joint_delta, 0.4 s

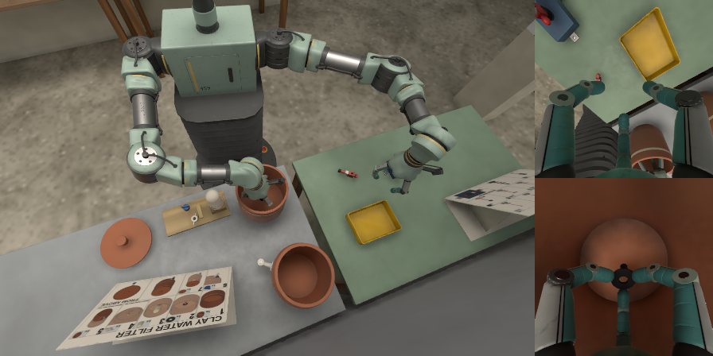R joints 88 1 -104 90 -114 78 -83, 437 118 88, -1 17 -98, 88 -47 -9, 29, tips 0 -24 132, 19 10 133, -19 10 133. L joints 94 69 -83 76 -135 124 -30, 483 546 241, 1 1 -100, 99 12 1, 62, tips 0 39 147, 34 -20 147, -34 -19 146. Torso joints 331. Base. Camera 746 76 1008, -38 7 -92, 13 99 3

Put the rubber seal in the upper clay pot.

R450493479475458473508485t500502499i496499498m505497497 L500500500500500500500501t500500500i501500500m500500500 B500500500
